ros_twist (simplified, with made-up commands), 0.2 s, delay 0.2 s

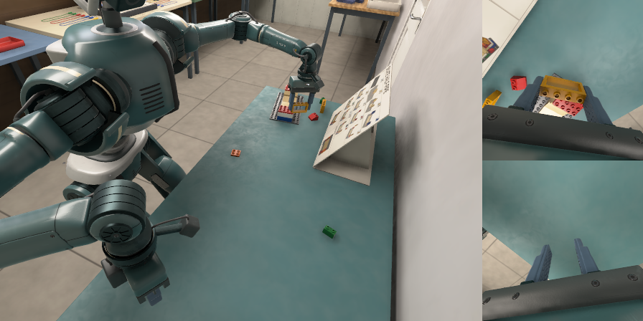R 270 -421 151, 0 0 -100, 77 -64 0, 39. L 503 388 97, 0 1 -100, -94 -34 -1, 63. Base. Camera 445 -595 632, -12 74 -66, 98 21 5

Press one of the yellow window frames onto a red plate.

right_twist: {linear: {x: 0.000, y: 0.000, z: 0.000}, angular: {x: 0.00, y: 0.00, z: 0.00}}
right_gripper: {position: 0.039}
left_twist: {linear: {x: -0.085, y: 0.049, z: -0.019}, angular: {x: 0.01, y: 0.01, z: -0.67}}
left_gripper: {position: 0.055}
cmd_vel: {linear: {x: 0.000, y: 0.000}, angular: {z: 0.00}}
